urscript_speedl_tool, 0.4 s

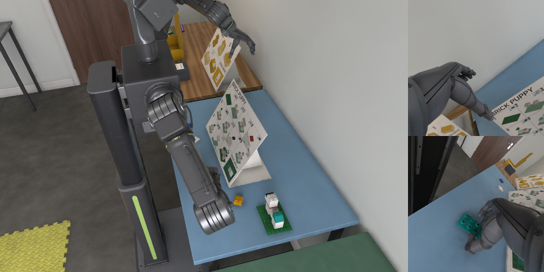R -74 1013 818, 0 100 0, -30 0 95, 27, tips 13 12 90, 13 66 91, 6 37 63, -8 34 56, -18 32 50. L 124 589 1169, 0 100 0, -97 0 -23, 81, tips 13 10 103, 18 -89 104, 3 -90 105, -11 -90 102, -24 -88 86. Base. Camera 1020, -4 66 75, 100 6 0

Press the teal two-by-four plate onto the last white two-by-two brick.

speedl(in_tool([0.001, 0.000, 0.016, 0.00, 0.00, 0.00]), a=5) # right
rq_move(190) # right
set_thumb([0.003, 0.010, 0.000]) # right
set_index([0.003, -0.013, 0.000]) # right
set_middle([0.000, 0.000, 0.000]) # right
set_ring([0.000, 0.000, 0.000]) # right
set_little([0.000, 0.000, 0.000]) # right
speedl(in_tool([0.000, 0.000, 0.000, 0.00, 0.00, 0.00]), a=5) # left
rq_move(0) # left
set_thumb([0.000, 0.000, 0.000]) # left
set_index([0.000, 0.000, 0.000]) # left
set_middle([0.000, 0.000, 0.000]) # left
set_ring([0.000, 0.000, 0.000]) # left
set_little([0.000, 0.000, 0.000]) # left
set_base([0.000, 0.000, 0.000])
